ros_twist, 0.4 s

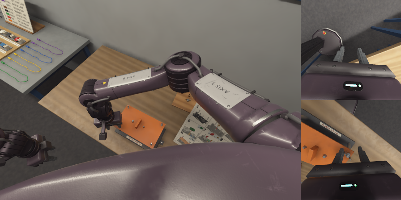R 364 133 973, 0 0 -100, 2 100 0, 45. L 287 418 961, 0 0 -100, 95 32 0, 41. Base. Head -10 60. Camera 122 -8 1613, 49 -9 -87, -17 -98 0

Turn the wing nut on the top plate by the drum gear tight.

right_twist: {linear: {x: -0.001, y: 0.069, z: 0.001}, angular: {x: 0.01, y: 0.01, z: -0.04}}
right_gripper: {position: 0.045}
left_twist: {linear: {x: -0.001, y: 0.001, z: 0.000}, angular: {x: 0.00, y: 0.00, z: 0.00}}
left_gripper: {position: 0.041}
cmd_vel: {linear: {x: 0.000, y: 0.000}, angular: {z: 0.000}}
head: {pan: 0.00, tilt: 0.00}
